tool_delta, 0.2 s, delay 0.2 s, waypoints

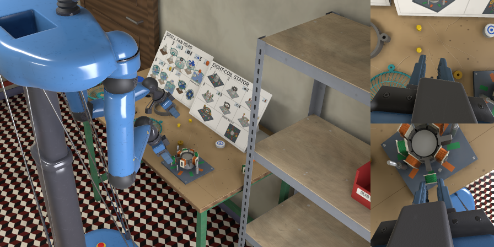R -74 1337 1640, 44 89 12, 26 0 -97, 21. L -50 1287 1924, 49 83 25, 45 0 -90, 26. Base. Camera 1403, 0 57 82, 100 0 0

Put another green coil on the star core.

R515499510500500500479 L500501500 B500500500
